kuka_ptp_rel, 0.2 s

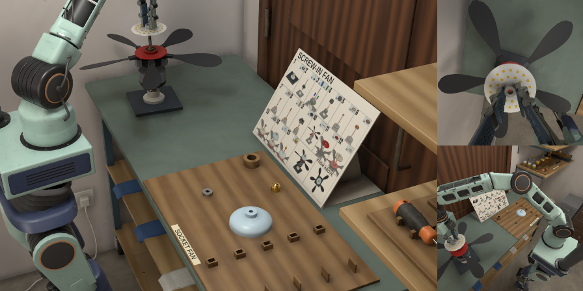R joints -23 47 37 61 -27 80 35, 488 413 297, 0 0 -100, 36 -93 0, 23. Torso joints 433. Base. Camera -299 -1432 1122, 41 73 -54, 87 -49 -1

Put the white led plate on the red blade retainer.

PTP_REL {A1 -0.02, A2 0.31, A3 -0.18, A4 0.24, A5 -0.07, A6 -0.53, A7 0.02}
GRIP(0.0)
